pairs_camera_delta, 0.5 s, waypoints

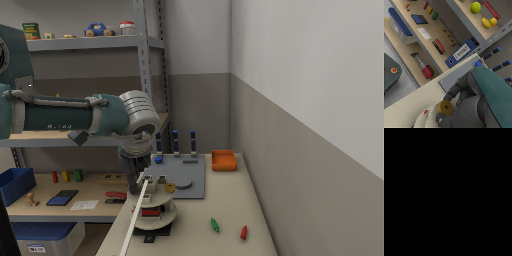R -146 138 561, 3 95 31, -37 -28 89, 10, tips 16 29 124, 15 64 125, 7 44 72, -10 41 64, -21 41 57. Base. Camera 397, -4 -95 -30

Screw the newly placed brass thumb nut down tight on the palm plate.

position x=+0 y=+0 z=-1 rotation rx=-0.1 ry=+0.1 rz=+0.0 grip=+1 thumb thumb_x=-16 thumb_y=+1 thumb_z=+0 index index_x=+14 index_y=+0 index_z=+0 middle middle_x=+0 middle_y=+0 middle_z=+0 ring ring_x=+0 ring_y=+0 ring_z=+0 little little_x=-1 little_y=+0 little_z=-1 | base forward=+0 left=+0 turn_left=+0.0
